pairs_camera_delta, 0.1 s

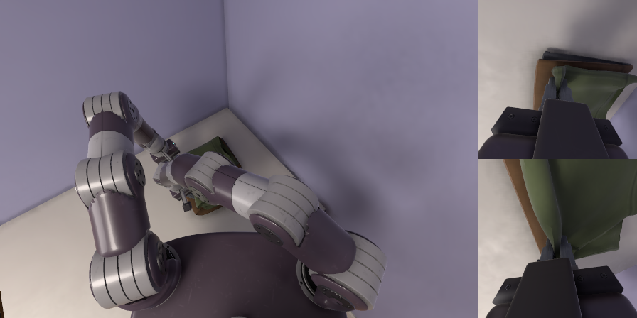R -168 134 884, 22 39 89, 81 -58 5, 15. L -262 12 963, 23 39 89, 81 -58 4, 10. Base. Head 0 58. Camera 1664, 0 -53 -85

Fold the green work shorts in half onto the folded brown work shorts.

R: position x=-4 y=+4 z=+2 rotation rx=-0.1 ry=-0.4 rz=+0.2 grip=-6 | L: position x=-4 y=+3 z=+2 rotation rx=-0.7 ry=-0.3 rz=+0.2 grip=-5 | base forward=+0 left=+0 turn_left=+0.0
